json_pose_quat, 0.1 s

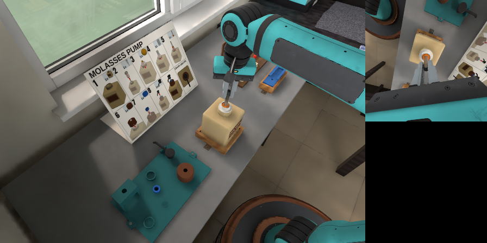R 512 -19 227, 0 0 -100, 70 71 -1, 11. Camera 217 403 725, 47 -38 -79, -63 -78 0
{"arm": {"position": [0.512, -0.019, 0.227], "rotation": [0.001, -0.381, -0.925, 0.003], "gripper": 0.011}}

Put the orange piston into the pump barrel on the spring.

{"arm": {"position": [0.512, -0.019, 0.211], "rotation": [0.000, -0.381, -0.925, 0.003], "gripper": 0.000}}
